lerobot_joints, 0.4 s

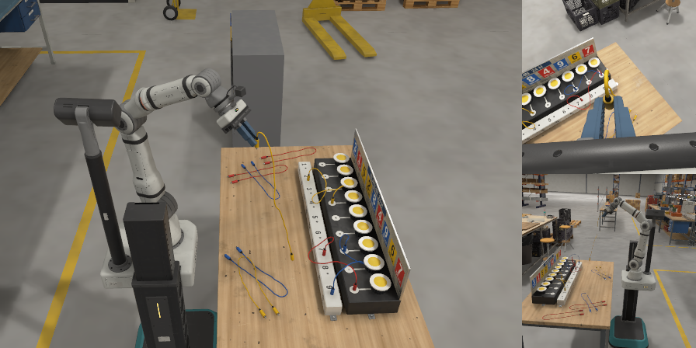R joints 116 -15 79 -1 71 0, -121 -363 655, -32 -63 -71, -89 45 0, 12. Torso joints 550. Base. Camera -1344 -327 1480, 79 -4 -62, -4 -100 1
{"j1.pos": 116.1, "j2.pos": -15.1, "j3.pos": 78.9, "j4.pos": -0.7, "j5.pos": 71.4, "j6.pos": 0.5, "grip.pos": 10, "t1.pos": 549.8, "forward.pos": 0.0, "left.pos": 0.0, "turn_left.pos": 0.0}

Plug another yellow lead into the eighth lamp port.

{"j1.pos": 116.2, "j2.pos": -14.4, "j3.pos": 76.8, "j4.pos": -0.7, "j5.pos": 72.6, "j6.pos": 0.4, "grip.pos": 0, "t1.pos": 549.8, "forward.pos": 0.0, "left.pos": 0.0, "turn_left.pos": 0.0}
